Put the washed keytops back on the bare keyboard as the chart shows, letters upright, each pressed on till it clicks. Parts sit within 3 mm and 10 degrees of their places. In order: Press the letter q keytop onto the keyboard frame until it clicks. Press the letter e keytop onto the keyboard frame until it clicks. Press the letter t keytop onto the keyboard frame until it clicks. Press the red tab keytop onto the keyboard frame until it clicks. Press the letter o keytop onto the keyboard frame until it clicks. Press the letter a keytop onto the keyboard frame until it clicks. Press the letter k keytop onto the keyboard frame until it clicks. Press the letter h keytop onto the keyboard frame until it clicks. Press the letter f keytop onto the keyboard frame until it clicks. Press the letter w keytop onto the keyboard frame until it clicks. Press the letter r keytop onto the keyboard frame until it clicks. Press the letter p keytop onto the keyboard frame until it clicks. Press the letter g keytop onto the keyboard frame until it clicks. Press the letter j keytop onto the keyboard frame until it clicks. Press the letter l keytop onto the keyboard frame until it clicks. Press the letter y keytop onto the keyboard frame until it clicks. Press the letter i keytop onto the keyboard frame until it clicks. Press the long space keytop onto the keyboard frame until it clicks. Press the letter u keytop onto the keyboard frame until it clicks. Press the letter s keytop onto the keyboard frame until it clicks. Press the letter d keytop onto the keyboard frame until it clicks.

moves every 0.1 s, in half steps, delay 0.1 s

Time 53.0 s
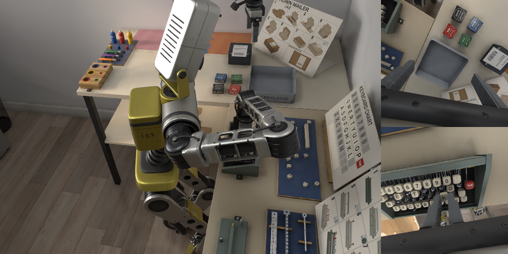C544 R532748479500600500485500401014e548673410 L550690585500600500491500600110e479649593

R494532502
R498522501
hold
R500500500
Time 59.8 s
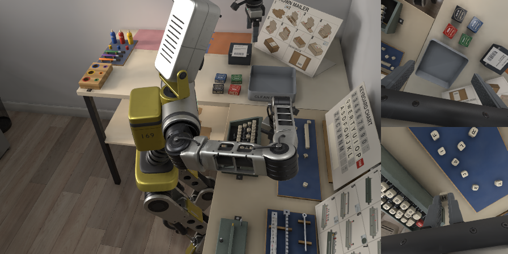C544 R558746469501600500575499434014e546680397 L550690585500600500491500600110e479650593

R415500564501598502500
R418500564500596500500
R427506556500586500500
R437512546500572500500
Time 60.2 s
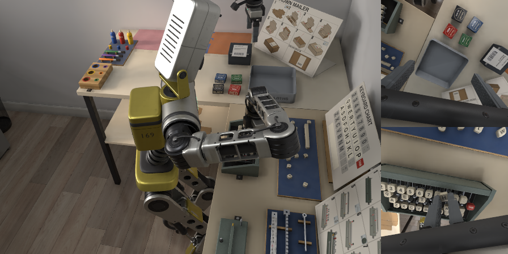C544 R541746482500600500515500401014e549674411 L550690585500600500491500600110e479649593

R456516532501550502500
R474516519501532502500
R489524509
R497530502
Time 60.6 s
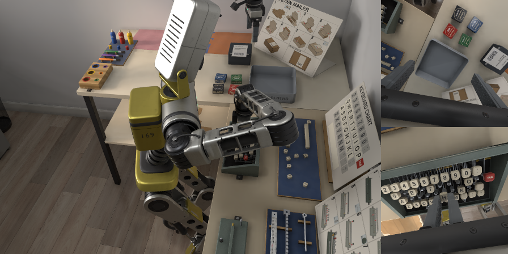C544 R533749488500600500482500402014e550672421 L550690585500600500491500600110e479649593

R500522500
hold
hold
hold
R498502501500502500500
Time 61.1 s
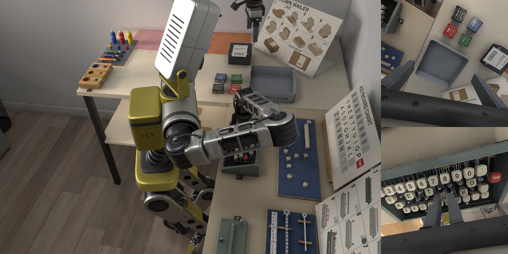C544 R532753488500600500482500402014e550674422 L550690585500600500491500600110e479649593

R496506501
R497510499
R500512500
R500522500
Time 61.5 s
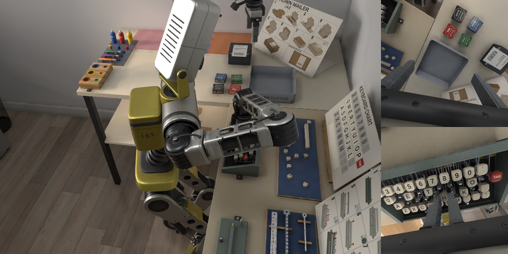C544 R532754488500600500481500402014e550675423 L550690585500600500491500600110e479649593

R500522500e502504506
R500512500
R500500500
R500496500
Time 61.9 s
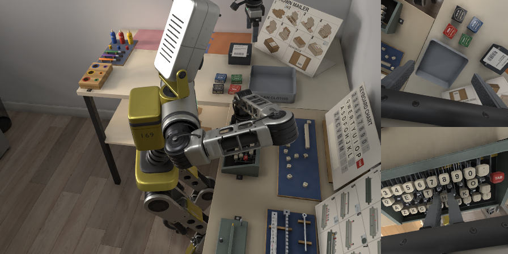C544 R532755488500600500481500402014e550674423 L550690585500600500491500600110e479649593

hold
hold
hold
R498496501500500500510
R498496501500500500506
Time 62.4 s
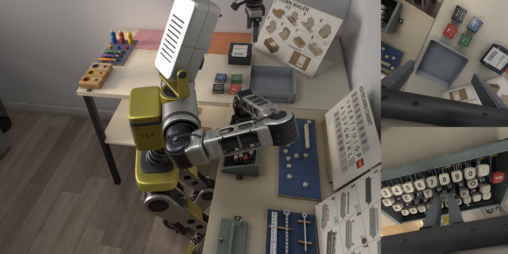C544 R532755488500600500481500402014e550674423 L550690585500600500491500600110e479649593

hold
hold
R502498499
R502488499
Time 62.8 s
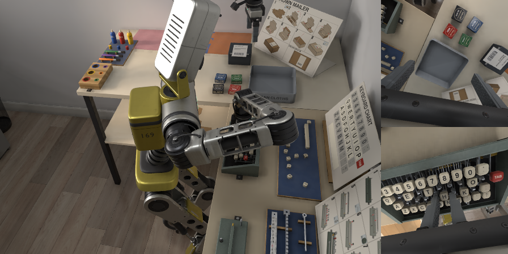C544 R532754488500600500481500402020e550674423 L550690585500600500491500600110e479649593

R503476501
R517472501
R536476500500502500500
R560484501500506500500
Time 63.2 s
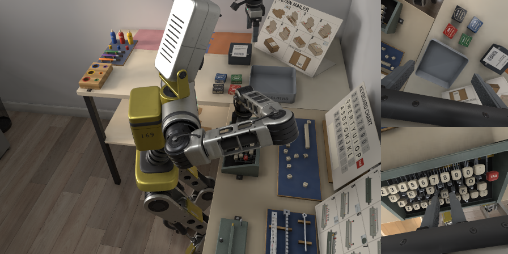C544 R534750488500600500481500402020e550672422 L550690585500600500491500600110e479649593

R580490502500508500500
R597496501500508500500
R605502502500508500500
R608520503500508500500
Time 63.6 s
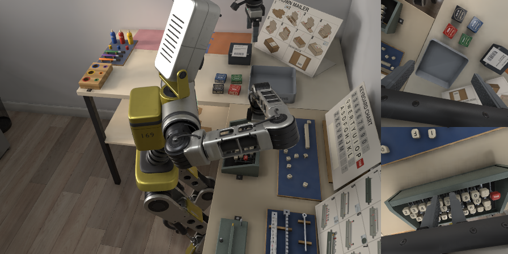C544 R550747489500600500476500403020e550674419 L550690585500600500491500600110e479649593

R607540501499508498500
R594556500499508498500
R578560501501506497500
R556544501501504497500
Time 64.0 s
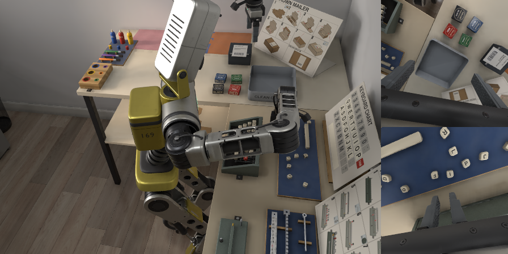C544 R571754489499600500470499404020e552682422 L550690585500600500491500600110e479649593

R534520501
R516506502
R506502501
hold
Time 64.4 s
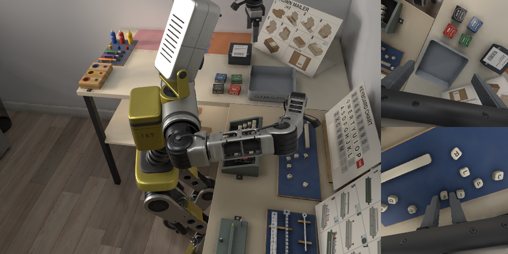C544 R580760489500600500469500405020e553687425 L550690585500600500491500600110e479649593

hold
R498512501
R499524503
R500522500
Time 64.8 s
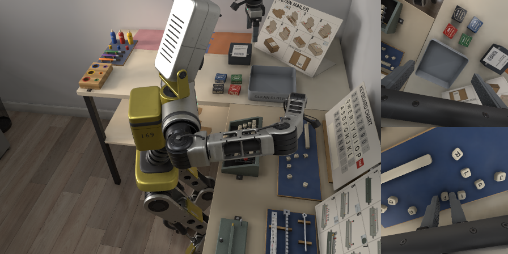C544 R580761489500600500469500405020e553687425 L550690585500600500491500600110e479649593

R500510500500500500480
hold
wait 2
R500498500
R500484500
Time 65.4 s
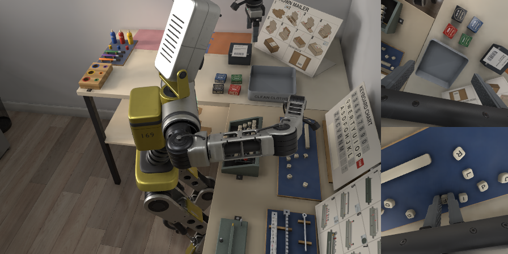C544 R580764489500600500469500405014e553689425 L550690585500600500491500600110e479649593

R500472500500498500500
R493474500500486500500
R484482501500470500500
R474480505500446500500
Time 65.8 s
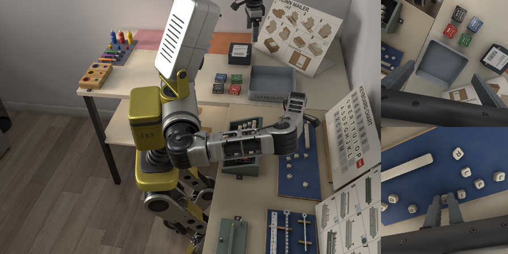C544 R579760489500600500473500404014e553687424 L550690585500600500491500600110e479649593

R464472507500428500500
R458462509498416501500
R453452509498408501500e494472492
R452452508501404502500e495472496
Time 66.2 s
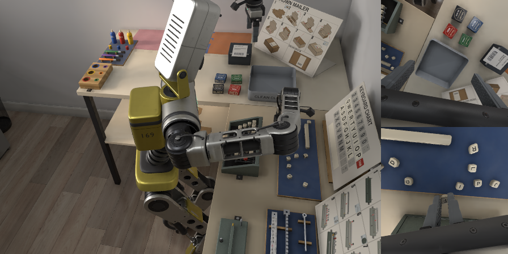C544 R572754491501600500521500402014e553684423 L550690585500600500491500600110e479649593

R452460508501402502500
R452476508498402501500
R453488509500402500500
R452496510500404500500
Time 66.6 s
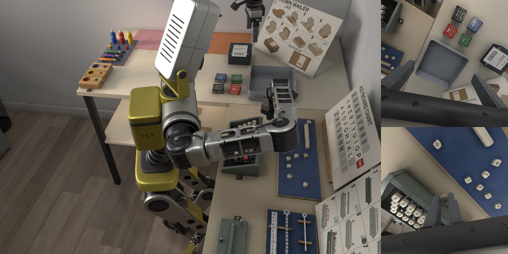C544 R562746492500600500580500440014e552679422 L550690585500600500491500600110e479649593

R452500508500404500500
R452502510500404500500
R452502510498402501500
R453500509498402501500
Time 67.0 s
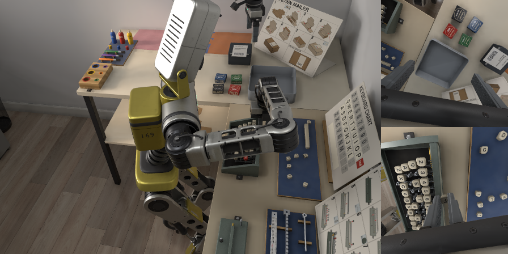C544 R552745494501600500600499507014e552681423 L550690585500600500491500600110e479649593

R453500509500404500500
R452504508501404502500
R452508508501404502500e500504514
R458512506500414500500
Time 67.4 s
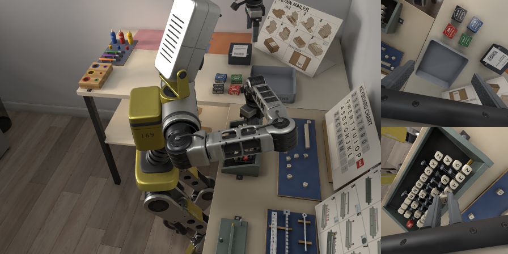C544 R542746496500600500571500571014e552683425 L550690585500600500491500600110e479649593

R466512506500430500500
R474512505498450501500
R485512503500468500500
R494520502500486500500
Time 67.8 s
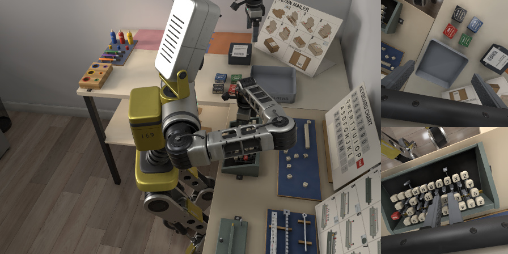C544 R534748498500600500525500597014e553684428 L550690585500600500491500600110e479649593

R498528501500496500500
R500520500
hold
hold
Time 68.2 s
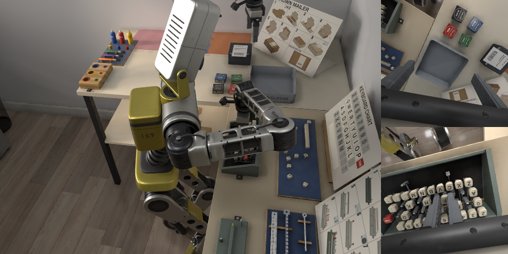C544 R534752498500600500518500598014e553687429 L550690585500600500491500600110e479649593

hold
R503504501
R504510499
R503512498
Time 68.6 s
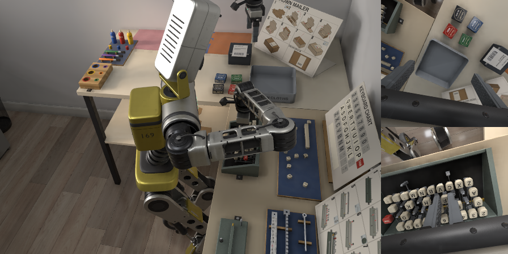C544 R534753498500600500519500598014e553687429 L550690585500600500491500600110e479649593

R502512499
R500518500
R500522500
R500512500
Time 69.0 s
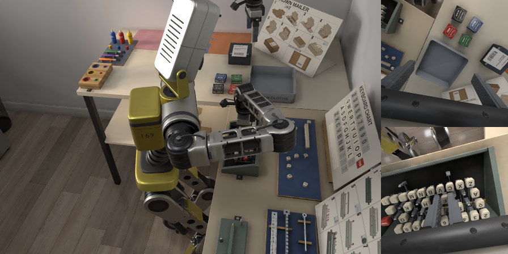C544 R534755498500600500519500598014e553688429 L549690585500600500491500600110e479649593

R500500500
R500496500
hold
hold
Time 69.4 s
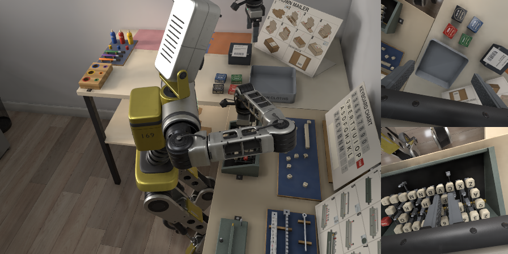C544 R534755498500600500519500598014e553688429 L550690585500600500491500600110e479650593

hold
R500496500500500500510
R500496500500500500506
hold
hold
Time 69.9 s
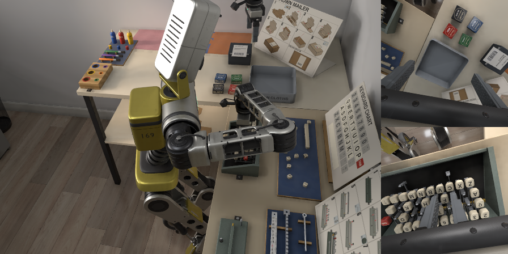C544 R534754498500600500519500598020e553688429 L550690585500600500491500600110e479649593

R500498500
R500488500
R502476499
R512474485500494500500
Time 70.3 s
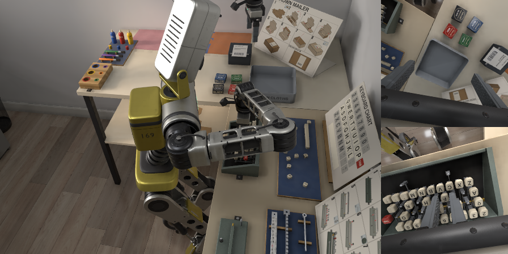C544 R534752498500600500519500598020e553687429 L550690585500600500491500600110e479649593

R523478470500486500500
R540484452500478500500
R553488436500470500500
R563494422500464500500
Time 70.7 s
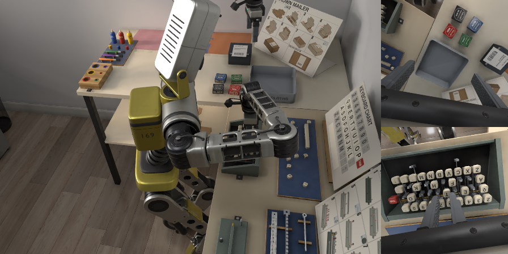C544 R540748490500600500507500600020e553685421 L550690585500600500491500600110e479650593

R568498414498462501500
R568502411498462501500
R571506412499460498500
R571528412499460498500e474518428
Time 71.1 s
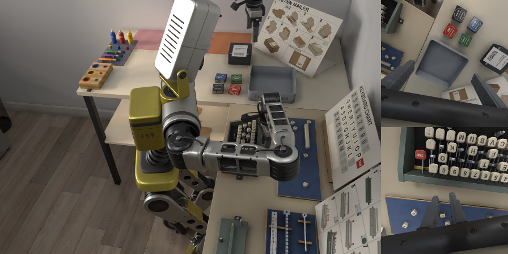C544 R555748472500600500479499598020e549687402 L550690585500600500491500600110e479650593

R569552413500460500500e475524440
R562560423500464500500
R552550437499470498500
R535530455499480498500
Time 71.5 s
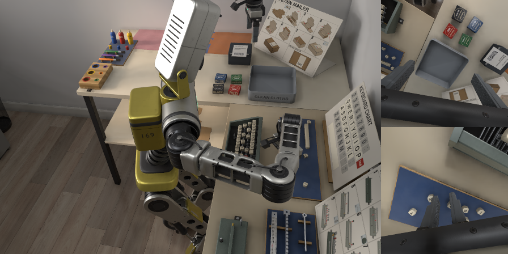C544 R569758454500600500454499589020e544692388 L550690585500600500491500600110e479649593

R523512473499488498500
R510502486500494500500
R504500495
hold
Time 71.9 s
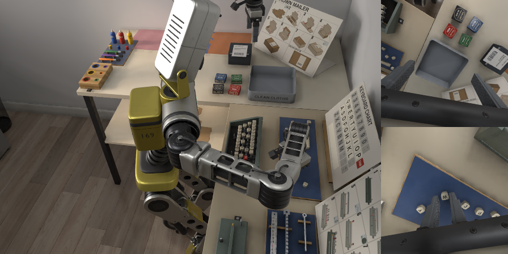C544 R573760449500600500446500584020e542694385 L550690585500600500491500600110e479649593

hold
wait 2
R499514503
R499526503
R500522500
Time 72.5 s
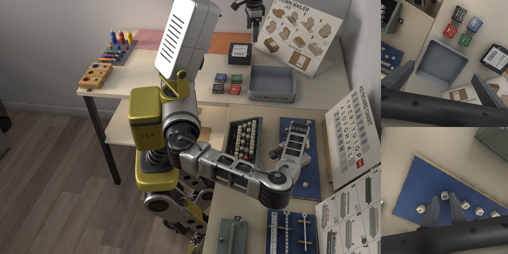C544 R573761449500600500447500584020e542694385 L550690585500600500491500600110e479649593

R502508499500500500480
hold
R500500500
hold
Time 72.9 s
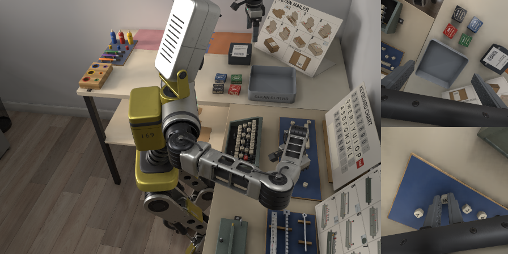C544 R573764449500600500446500584014e542696385 L550690585500600500491500600110e479649593

R500498500
R500484500
R497470502
R489472517500506500500
R480476535500512500500
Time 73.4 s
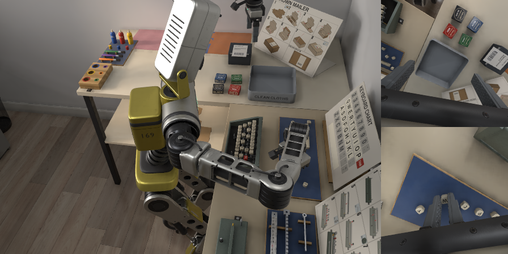C544 R572760450500600500447500585014e542694385 L550690585500600500491500600110e479649593

R468464560500522500500
R457448579500530500500
R447442593498534501500e529462569
R443444603500538500500
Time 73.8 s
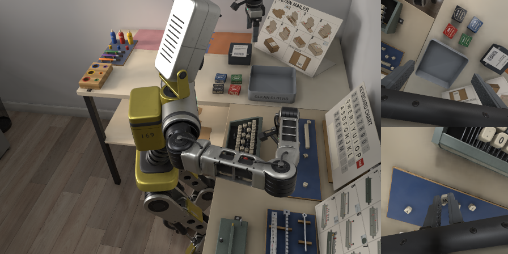C544 R565752464500600500463500593014e546691392 L550690585500600500491500600110e479649593

R441464606500540500500
R441488606501540502500
R440500605501540502500
R442502604502540499500
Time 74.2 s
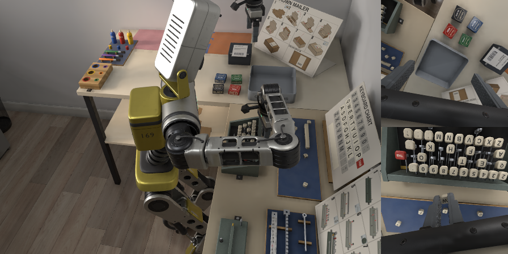C544 R552745486500600499491501600014e552685412 L550690585500600500491500600110e479649593

R448500592502534499500
R457500576502528499500
R469504554503522501500
R482510534501514502500
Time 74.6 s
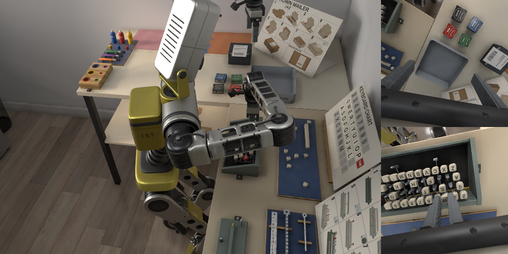C544 R542746504500600500514500599014e552684432 L550690585500600500491500600110e479649593

R494522516500506500500
R498530504
R500522500
hold
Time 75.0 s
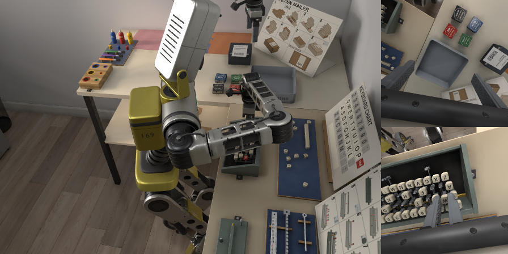C544 R540750507500600500519500598014e552686437 L550690585500600500491500600110e479649593

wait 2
R502502499
R504506499
R504510499
R500510500
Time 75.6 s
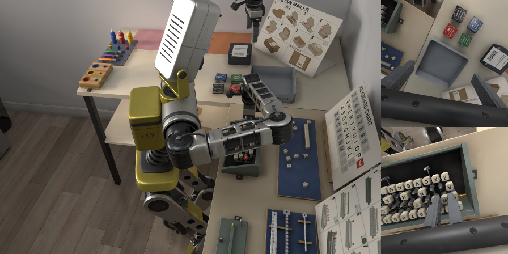C544 R541751507500600500519500598014e552687437 L550690585500600500491500600110e479649593

hold
hold
R500504500500500500510
R500504500500500500505
